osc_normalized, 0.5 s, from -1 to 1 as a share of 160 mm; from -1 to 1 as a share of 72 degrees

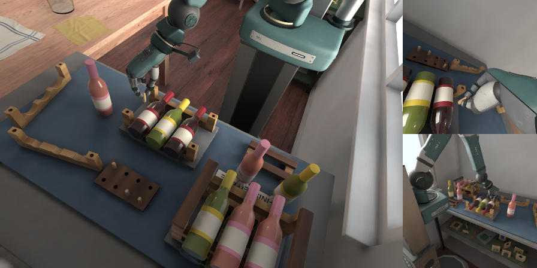R 478 -227 952, 3 -1 -100, 86 -51 4, 0, tips 15 37 124, 16 57 125, 6 45 63. Base. Camera 839 97 1427, -56 -19 -81, -49 86 13

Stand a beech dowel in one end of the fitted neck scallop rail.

[-0.404, -0.133, -0.020, 0.005, 0.006, -0.097, 1.00, 0.000, 0.000, 0.000, 0.000, 0.000, 0.000, 0.000, 0.000, 0.000, 0.000, 0.000, 0.000]
